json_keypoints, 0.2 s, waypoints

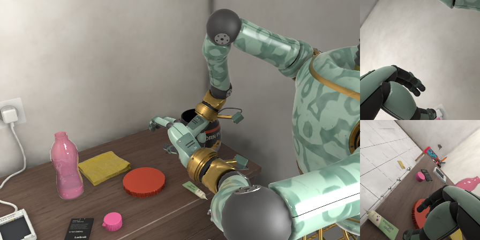R 342 -210 99, 0 0 -100, 86 51 0, 24, tips 12 14 105, 13 65 105, 5 37 62. L 408 -60 251, 56 -70 -43, -43 20 -88, 34, tips 12 -16 104, 18 -62 105, 4 -63 105. Camera 363 538 599, 1 -89 -46, -100 -1 0
{"right": {"points": [342.0, -209.9, 219.5, 323.6, -221.3, 99.4, 361.2, -198.8, 99.5], "thumb": [12.1, 14.3, 104.6], "index": [12.7, 64.6, 105.1], "middle": [5.4, 36.9, 61.9]}, "left": {"points": [340.4, 24.0, 302.5, 396.6, -55.1, 227.0, 419.7, -65.7, 274.3], "thumb": [12.3, -16.3, 104.4], "index": [17.8, -62.3, 105.0], "middle": [3.6, -62.9, 104.9]}}

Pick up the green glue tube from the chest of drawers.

{"right": {"points": [324.6, -182.1, 187.5, 306.8, -194.6, 67.5, 343.0, -169.8, 67.6], "thumb": [12.3, 13.9, 104.6], "index": [12.6, 64.9, 105.2], "middle": [5.4, 36.9, 62.1]}, "left": {"points": [319.6, 50.0, 237.0, 379.3, -42.4, 182.0, 392.0, -49.4, 234.3], "thumb": [12.3, -15.6, 104.5], "index": [17.7, -63.0, 104.8], "middle": [3.6, -63.1, 104.9]}}
